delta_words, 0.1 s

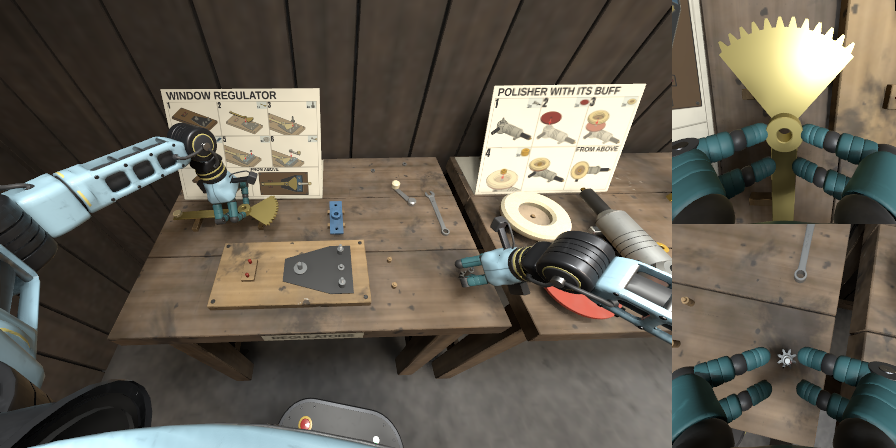R 309 510 291, -12 88 46, 97 0 26, 23, tips 19 -19 109, 19 20 109, -19 20 109, -19 -20 109. L -252 512 452, 15 99 2, 3 1 -100, 24, tips 19 20 108, 19 -20 109, -19 -15 108, -19 16 107. Base. Camera 1368, 0 77 63, 100 0 0

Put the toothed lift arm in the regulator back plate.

R right 0 open 1t500500500i500500500m500500500r500500500 L right 46 up 24 near 45 tipaway 0 close 15t500482486i500525474m500521478r500477478 B500500500
